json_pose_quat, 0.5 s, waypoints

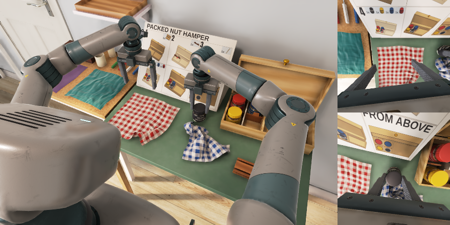R 678 -43 852, 0 0 -100, -7 -100 0, 55. L 683 236 926, 0 0 -100, 0 -100 0, 128. Base. Camera 28 -169 1569, 61 26 -75, 33 -94 -5
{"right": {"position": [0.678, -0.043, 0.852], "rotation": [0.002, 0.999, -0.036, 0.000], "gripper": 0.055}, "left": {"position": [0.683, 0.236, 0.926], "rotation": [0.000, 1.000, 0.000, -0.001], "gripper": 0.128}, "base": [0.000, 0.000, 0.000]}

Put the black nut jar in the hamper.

{"right": {"position": [0.678, -0.043, 0.877], "rotation": [0.001, 0.999, -0.041, -0.005], "gripper": 0.045}, "left": {"position": [0.684, 0.236, 0.926]}}
